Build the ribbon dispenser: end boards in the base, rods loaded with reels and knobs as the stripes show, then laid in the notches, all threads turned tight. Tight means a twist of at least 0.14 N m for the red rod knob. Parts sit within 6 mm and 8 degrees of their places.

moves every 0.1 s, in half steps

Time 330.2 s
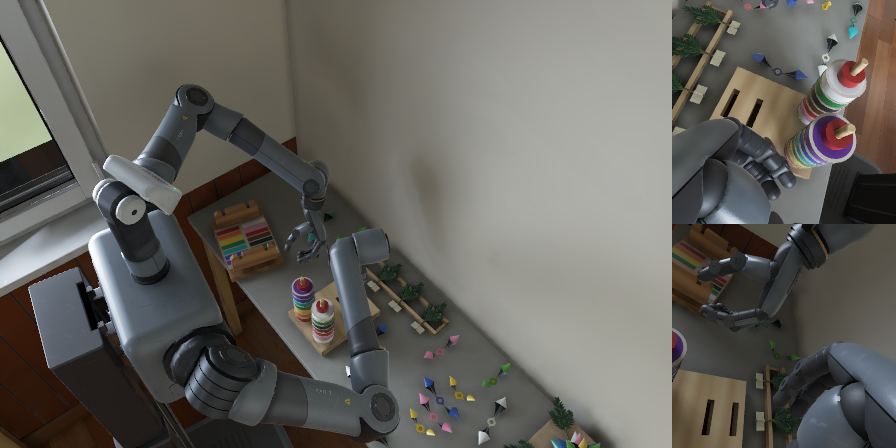C552 R509806452505599488487513598043t516517623i526576625m506577624r485577621e509767346 L468820478429559462430435529031t517477623i526429624m506429624r485429621e410727516

L482500513489520508500
L471506516491522495500
L465512519490524484500
L460514520491524478500
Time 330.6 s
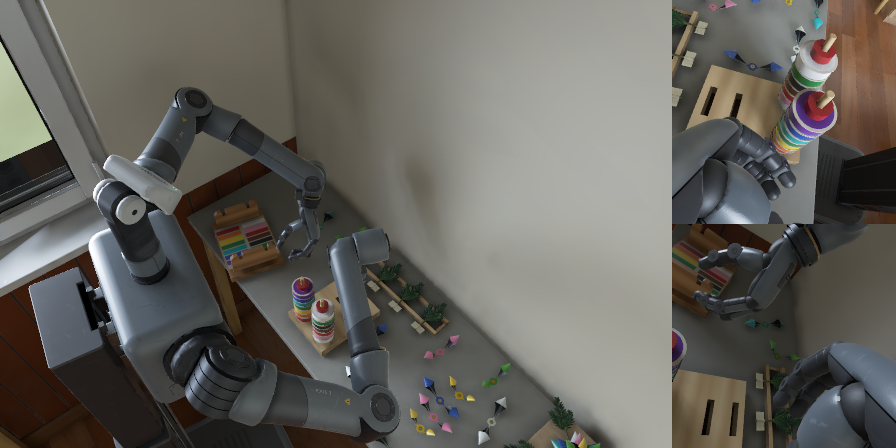C552 R509806452505599488487513598043t516517623i526576625m506577624r485577621e509767346 L461822482427561470433442546031t517477623i526429624m506429624r485429621e409729517

L460514522491524476500
L460516522490524474500
L460516520489524476500
L459516520489526476500e465496501
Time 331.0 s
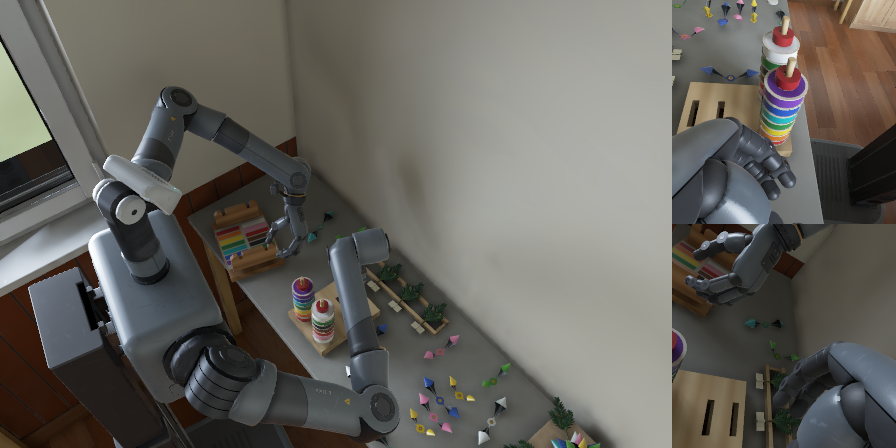C552 R509806452505599488487513598043t516517623i526576625m506577624r485577621e509767346 L453826487435572478433459562031t517477623i526429624m506429624r485429621e400729518

L458516522490526474500e465496501
L458516522490526474500e465498501
L458514522489524476500e466500499
L458516522491524476500e470500499
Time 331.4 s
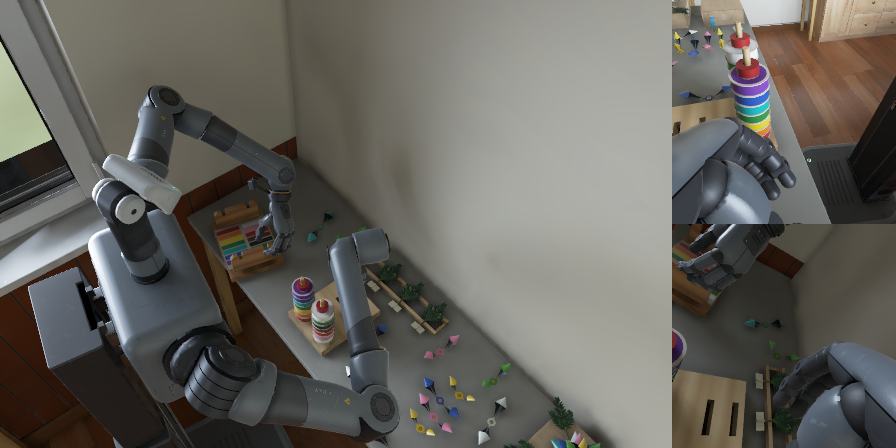C552 R509806452505599488487513598043t516517623i526576625m506577624r485577621e509767346 L444830492446582483441477577031t517477623i526429624m506429624r485429621e392728518

L460516522491526476500e474500498
L460514522489524476500e478498499
L458518522489524476500
L462522521491522476500
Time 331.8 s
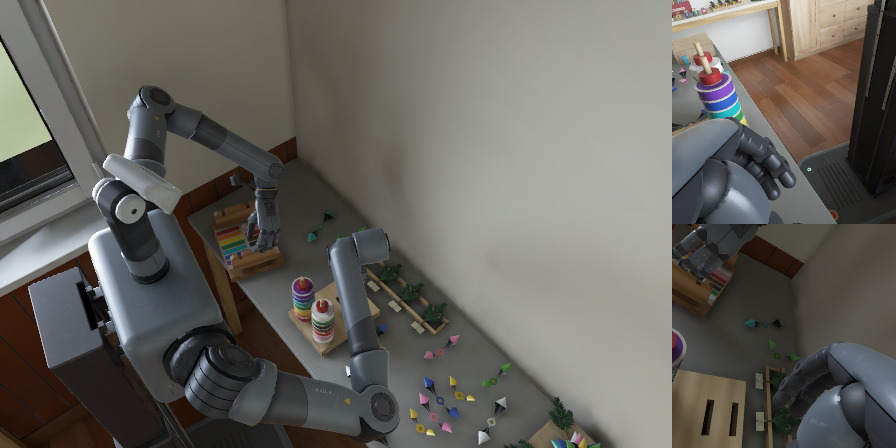C552 R509806452505599488487513598043t516517623i526576625m506577624r485577621e509767346 L435834497459590486454493588031t517477623i526429624m506429624r485429621e386728517

L467528517493520481500
L480530513496514487500
L489528506497508493500
L495518503
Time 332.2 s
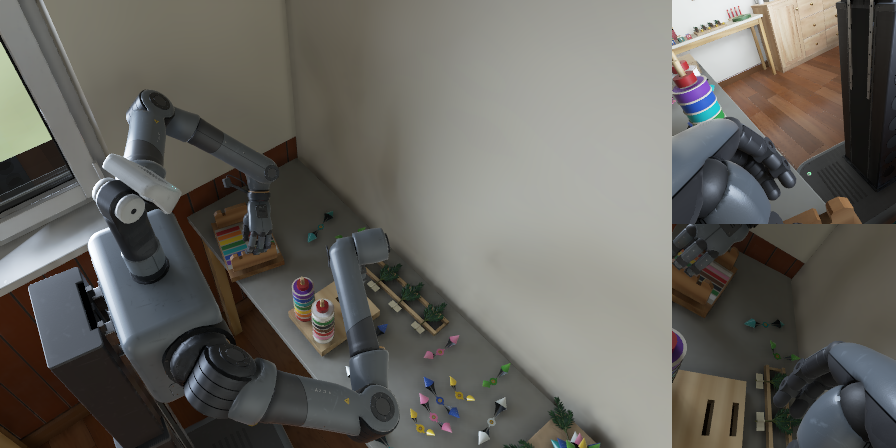C552 R509806452505599488487513598043t516517623i526576625m506577624r485577621e509767346 L432840500466593486461500592031t517477623i526429624m506429624r485429621e385731517

hold
hold
hold
L500510500
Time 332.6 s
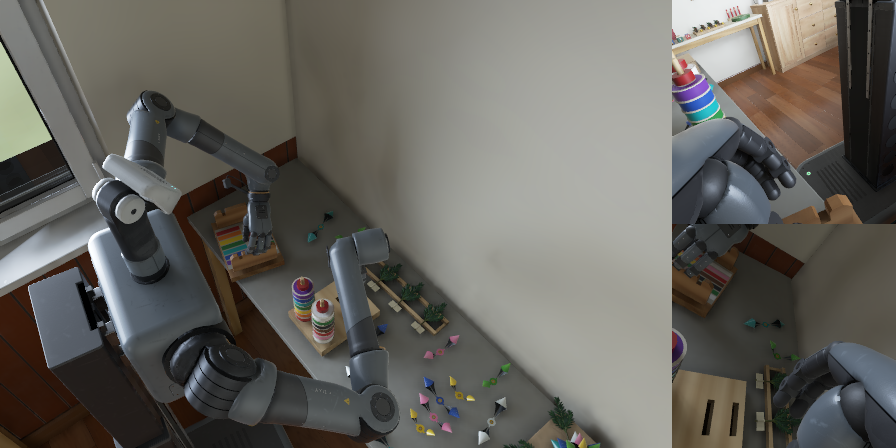C552 R509806452505599488487513598043t516517623i526576625m506577624r485577621e509767346 L431841500466593486461500592031t517477623i526429624m506429624r485429621e385732517

L500522500
L500532500
L500536498t500498500i500502500m500502500r500504500
L500532500t500496500i500504500m500504500r501506500
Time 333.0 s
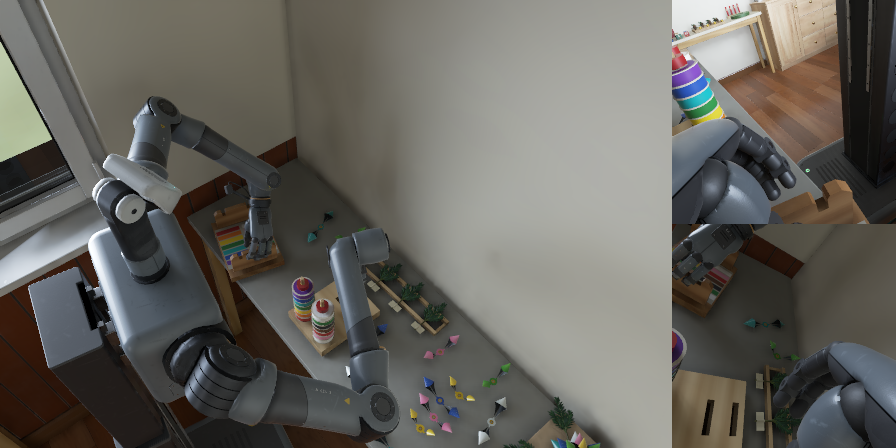C552 R509806452505599488487513598043t516517623i526576625m506577624r485577621e509767346 L432847500466593486461500592030t517477623i526430625m506430624r485430621e387736517

L500524500i500504500r501506500
L498514498t500497500i500504500m500504500r501506500
Lt500497500i500504500m500504500r501506500
L500500500t500497500i500504500m500504500r501506500
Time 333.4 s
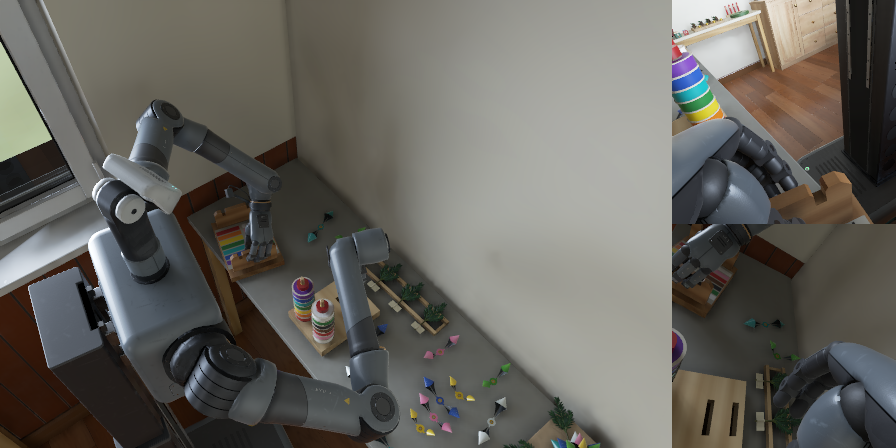C552 R509806452505599488487513598043t516517623i526576625m506577624r485577621e509767346 L431850500466593486461500592021t517473623i525435625m506435624r486438621e389739517

Lt500497500i500505500m500504500r501506499
Lt500497500i500505500m500504500r501506499
Lt500497500i500505500m500504500r501506500
Lt500496500i500505500m500504500r500500499
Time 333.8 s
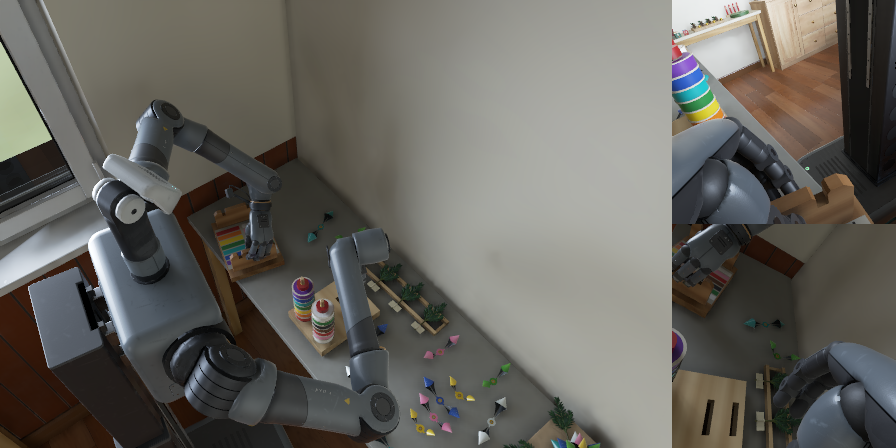C552 R509806452505599488487513598043t516517623i526576625m506577624r485577621e509767346 L431850500466593486461500592013t517470623i525441625m506440624r487443622e389739517

Lt500501500i500505500m500504500r500499499
Li500505500m500504500
Li500501500m500505500
Lt501490498i500505498m500502499
L502500498t502475492i499513494m500505497r500502499
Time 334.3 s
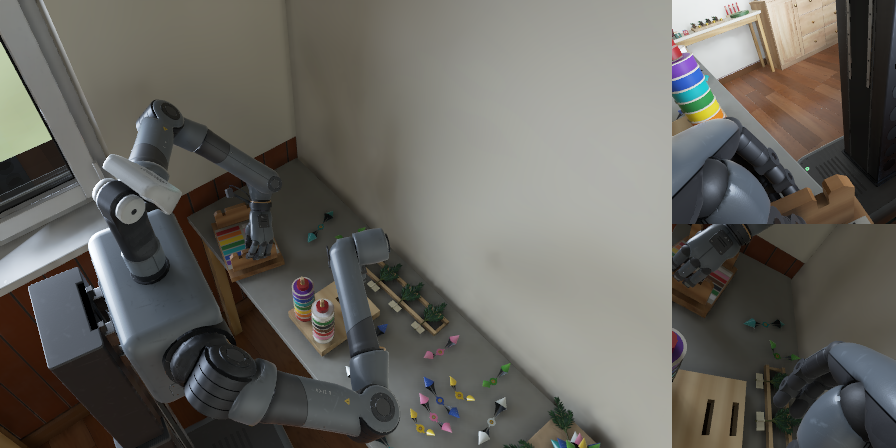C552 R509806452505599488487513598043t516517623i526576625m506577624r485577621e509767346 L432850500466593486461500592009t517470623i524444625m506444625r486442621e389739517

L507500497500498500500t504463483i498521490m500509494r500504498
L513500492500496500500t505462481i498523489m500511494r500505498
L520500491500496500500i498524488m500512494
L528500488500494498500r500504499e514500502
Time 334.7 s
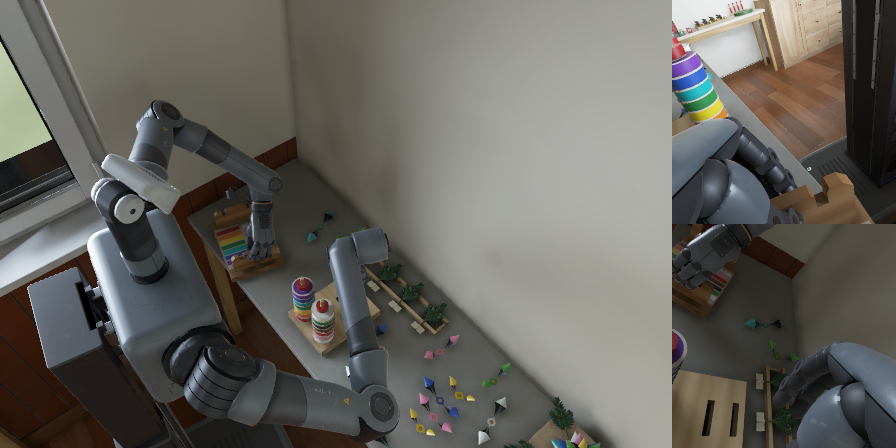C552 R508805452506599488487513598043t516517623i526576625m506577624r485577621e509767346 L433850499465593485459499591005t517466623i524444625m506444624r487443620e389739517

L533500483500494498500
L535500481500494500500
L536500479498492500500
L536500477498492498500
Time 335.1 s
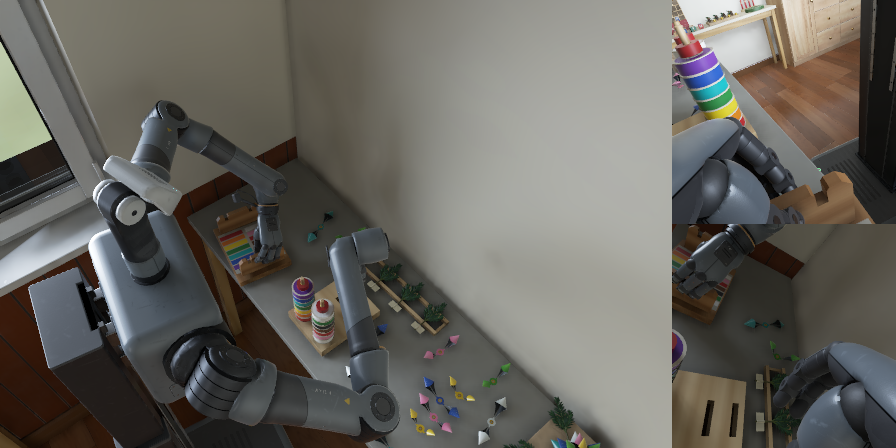C552 R509806452506599488487513598043t516517623i526576625m506577624r485577621e509768346 L439850495466593483454499589005t517466623i524444625m506444624r487444620e392740517

L534500477500492498500
L534500477500492498500
L534500479500494498500
L536500479500494500500
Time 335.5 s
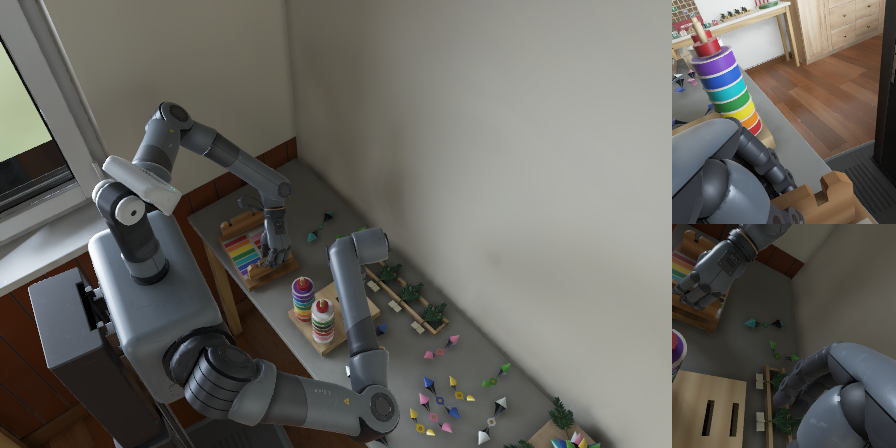C552 R509806452506599488487513598043t516517623i526576625m506577624r485577621e509768346 L445850492468593482450499587005t517466623i524444625m506444624r487444620e394741517

L536500479498492500500
L534500479498492498500
L534500479500492498500
L534500477500494498500e518500499
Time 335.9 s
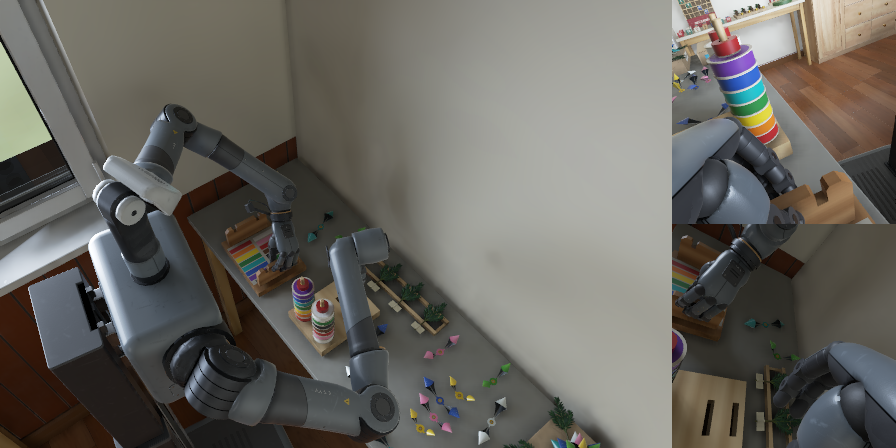C552 R509806452506599488487513598043t516517623i526576625m506577624r485577621e509768346 L452850488469593480444499583005t517466623i524444625m506444624r487445620e397742517

L536500477500494498500
L536500477500492500500
L532500479500492500500
L532500479498494498500
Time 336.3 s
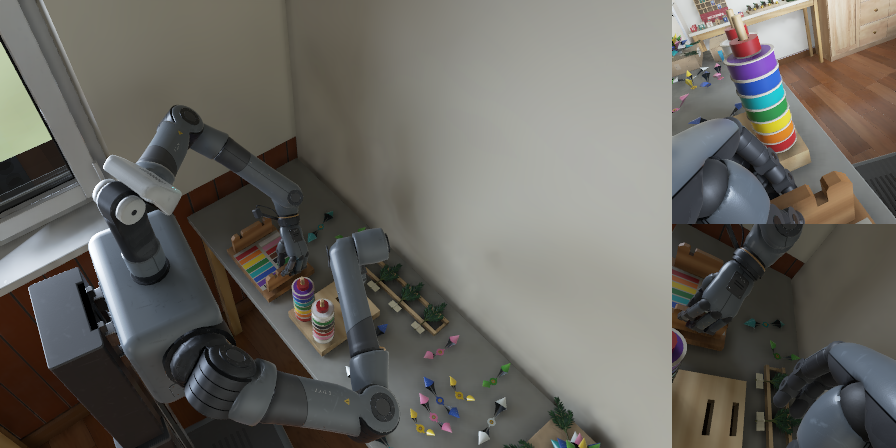C552 R509806452505599488487513598043t516517623i526576625m506577624r485577621e509767346 L458850484470593478440499580005t517466623i524444625m506444624r487444620e401743517

L531500480498494498500
L527500484500494500500
L522500485500494500500
L514500490
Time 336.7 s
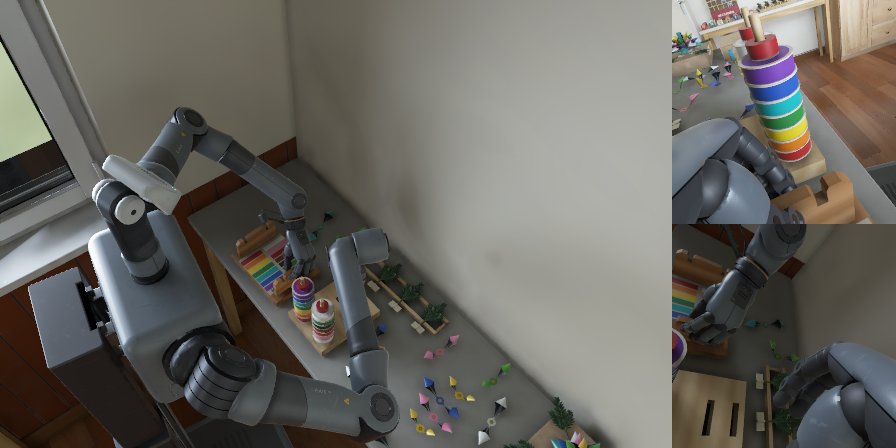C552 R509806452505599488487513598043t516517623i526576625m506577624r485577621e509767346 L463850481471593476436499577005t517466623i524444625m506444624r487444620e403744516

hold
hold
hold
hold
hold
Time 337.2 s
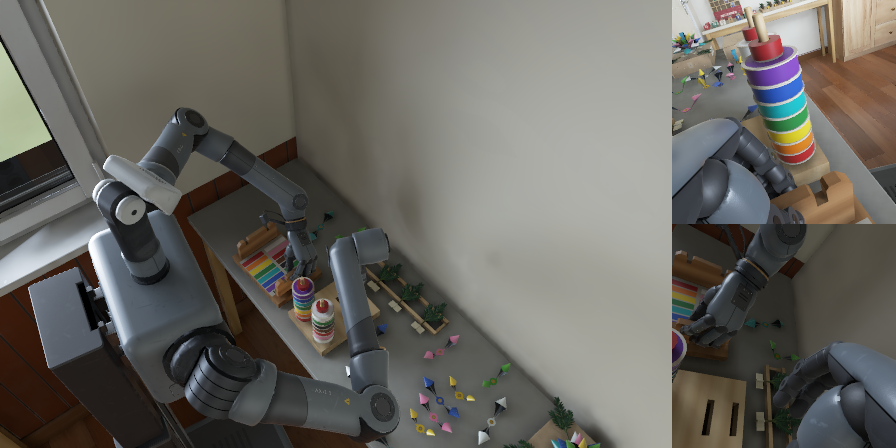C552 R509806452505599488487513598043t516517623i526576625m506577624r485577621e509767346 L464850480471593476436500577005t517466623i524444625m506444624r487444620e403744516

L498500502t503472488i498519491m500508496
L495500503t501490497i499507498m500503499r500501500
Lt500501500i500499500m500499500r500499500
L498494502
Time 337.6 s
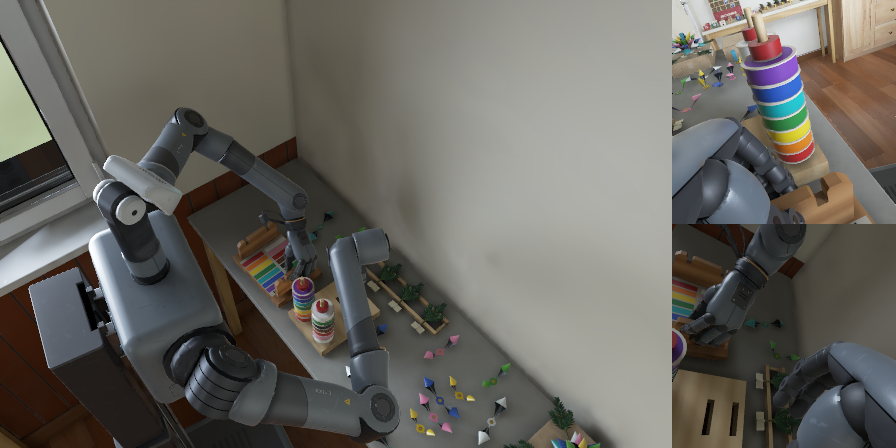C552 R509806452505599488487513598043t516517623i526576625m506577624r485577621e509767346 L464850480471593476436500577008t517468623i524444625m506443625r487444620e403744516

L500474502i500499500r500499500
L500448500t500500499i500499500m500499500r500498500e489464506
L500422500t500503500i500495500m500495500r500495500e481448507
L500408500t500510500i501487499m500488499r499490500e473442506
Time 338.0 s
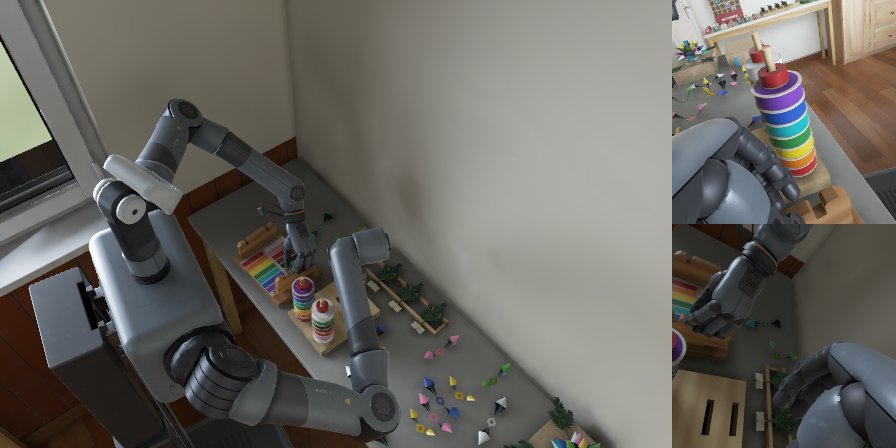C552 R509806452505599488487513598043t516517623i526576625m506577624r485577621e509767346 L464840481472593476436500577012t517469623i525441625m506441625r486441620e399737517

L500410498498498500500t500514500i502483499m500484499r499490500e471448506
L500420498495494503500t500516500i502482499m500484500r499487501
L506448501489488506500t500517500i502483500m500483501r499484501
L510476500485482508500t500517501i502484501m500482501r498479501
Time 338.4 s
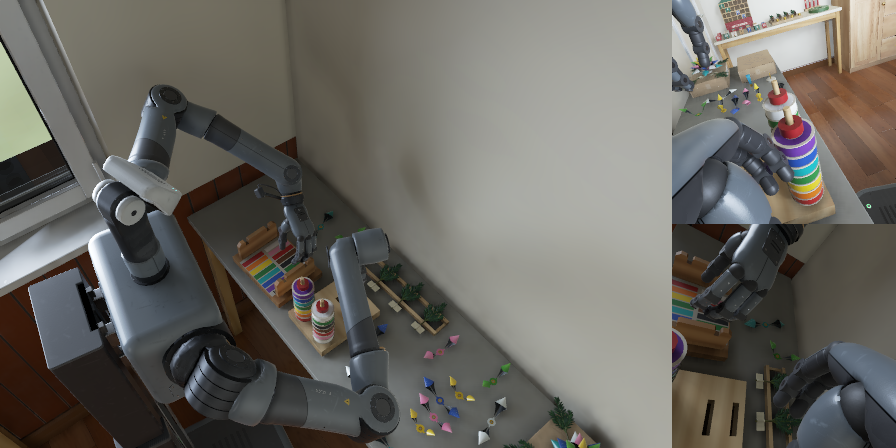C552 R509805452505599488487513598043t516517623i526576625m506577624r485577621e509767346 L464823480471591471432502573050t517487623i527420624m506422624r485425621e394728518

L510498498480476509500t500514500i501486500m500484500r499484500
L512510498478472509500t500508500i501492500r499487499
L510514498478472509500
L510516498480472509500m500499500
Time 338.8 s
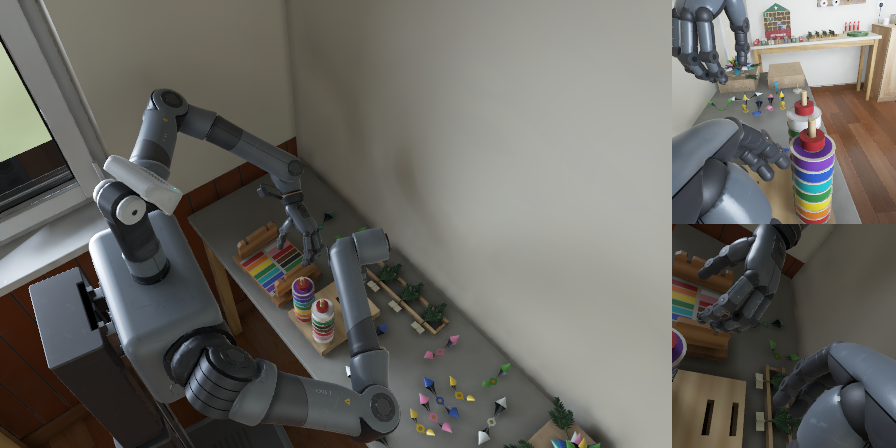C552 R509806452505599488487513598043t516517623i526576625m506577624r485577621e509767346 L467824479473583452419506558078t517501624i528406625m506406624r483407621e394731518

L511516496480472511500r500499500e492530499
L511516496478472511500e486534498
L509516497478472509500e486538496
L510516498480472509500e483536495
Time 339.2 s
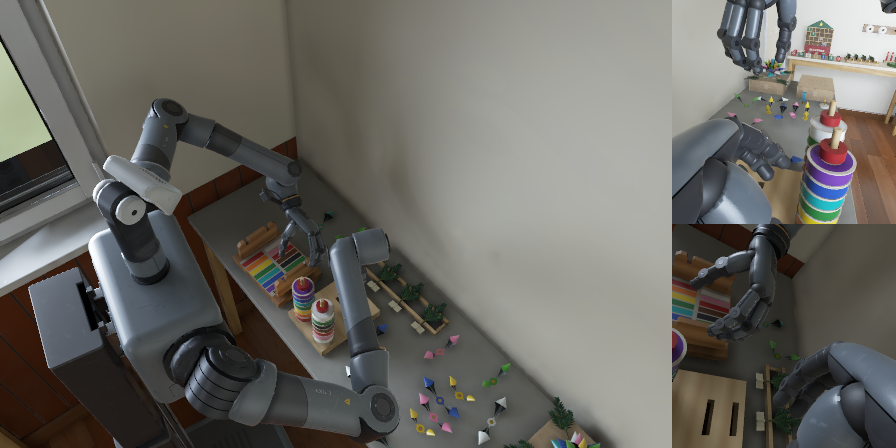C552 R509806452505599488487513598043t516517623i526576625m506577624r485577621e509767346 L469827478478572434408507538078t517501624i528406625m506406625r483406621e392739517

L509516495480472509500e481540493
L509516493478472509500e477544490
L509516495478470511500e477540490
L507518491480472509500e479536491
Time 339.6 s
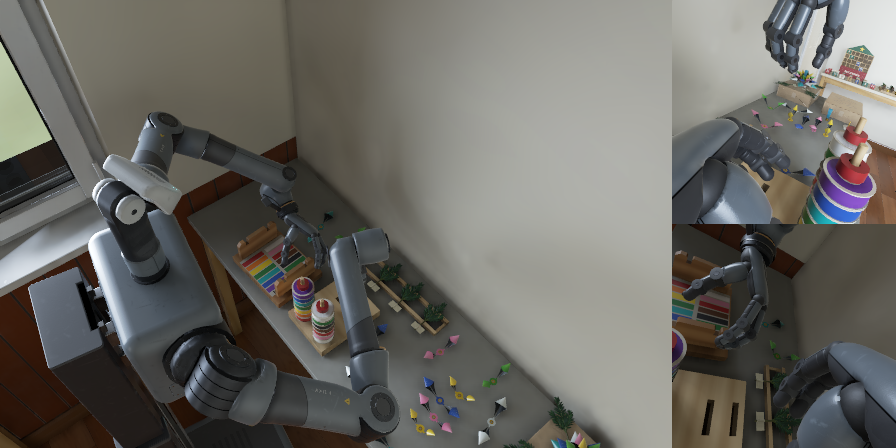C552 R509806452505599488487513598043t516517623i526576625m506577624r485577621e509767346 L472830476489559420401504516078t517501624i528406625m506406625r483406621e387748516

L507522481483478507500e481536489
L505524468487484506500e484536487
L502526460493490503500e486536486
L500524460498494502500e488534486
